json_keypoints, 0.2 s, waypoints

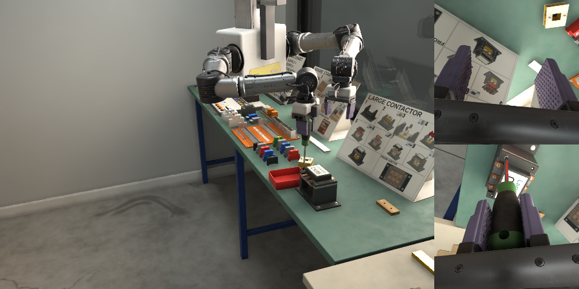R 579 -307 255, 0 1 -100, -17 99 1, 31. L 573 -106 258, 1 -6 -100, -99 -13 0, 75. Base. Camera 1372 -1294 763, -73 55 -40, 63 78 -7
{"right": {"points": [579.5, -307.4, 375.2, 583.4, -331.9, 255.0, 574.9, -281.2, 255.4]}, "left": {"points": [571.7, -99.4, 378.2, 525.9, -112.2, 258.3, 619.8, -100.1, 258.5]}, "base": [0.0, 0.0, 0.000]}

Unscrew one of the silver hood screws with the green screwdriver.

{"right": {"points": [578.5, -304.3, 372.2, 587.5, -307.9, 252.2, 569.3, -299.7, 252.3]}, "left": {"points": [571.6, -99.2, 378.8, 525.6, -112.0, 258.9, 619.5, -99.9, 259.0]}, "base": [-0.1, -0.3, -0.001]}
